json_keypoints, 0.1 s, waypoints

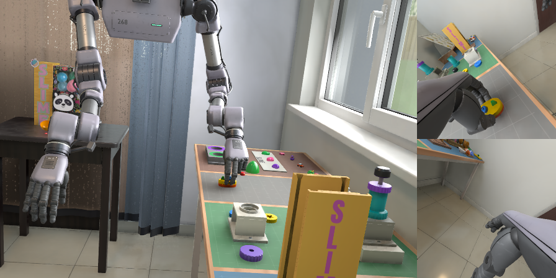R 610 -132 8, 0 0 -100, 100 0 0, 96, tips 15 -12 123, 26 105 124, 5 106 125, -16 106 122, -40 102 103. L 317 345 26, 2 -3 -100, -100 -8 -2, 28, tips 13 -26 124, 22 -68 125, 5 -69 125, -12 -43 56, -28 -40 51. Base. Camera 1600 171 450, -97 7 -22, 5 99 10
{"right": {"points": [610.3, -132.0, 127.9, 552.3, -131.9, 7.9, 668.3, -131.8, 7.9], "thumb": [15.0, -12.0, 123.1], "index": [25.9, 105.4, 124.4], "middle": [5.0, 106.3, 125.3], "ring": [-16.1, 106.2, 121.7], "little": [-39.7, 102.0, 103.2]}, "left": {"points": [315.1, 349.2, 145.8, 293.6, 343.3, 25.5, 340.9, 346.9, 26.2], "thumb": [13.2, -26.0, 124.1], "index": [22.4, -68.3, 125.2], "middle": [5.0, -68.7, 125.1], "ring": [-11.8, -42.6, 55.7], "little": [-27.8, -40.5, 50.7]}, "base": [0.0, 0.0, 0.000]}

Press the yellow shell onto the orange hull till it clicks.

{"right": {"points": [610.2, -132.6, 128.5, 552.3, -132.5, 8.5, 668.3, -132.4, 8.5]}, "left": {"points": [311.9, 350.1, 136.4, 297.0, 344.6, 16.3, 330.2, 347.2, 16.7], "thumb": [20.1, -68.5, 104.1], "index": [20.4, -45.4, 117.2], "middle": [5.0, -47.5, 116.1], "ring": [-11.6, -42.2, 56.0], "little": [-27.4, -39.9, 51.0]}, "base": [0.3, -0.3, 0.000]}
